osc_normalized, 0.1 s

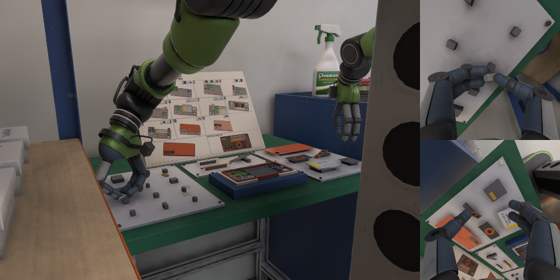R 298 -291 87, 0 0 -100, -87 50 0, 65, tips 0 -42 146, 12 40 147, -12 40 147. L 334 323 10, -2 5 -100, -46 89 6, 11, tips 0 14 129, 12 -12 130, -12 -15 131. Base. Camera -282 428 271, 87 -44 -23, -46 -89 -2

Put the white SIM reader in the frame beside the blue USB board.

[0.000, 0.000, 0.000, 0.000, 0.000, 0.000, -0.04, 0.000, 0.000, 0.000, 0.000, 0.000, 0.000, 0.000, 0.000, 0.000, -0.001, -0.006, 0.023, 0.000, 0.000, 0.000, 0.89, 0.000, 0.000, 0.000, 0.000, 0.000, 0.000, 0.000, 0.000, 0.000, 0.000, 0.000, 0.000]
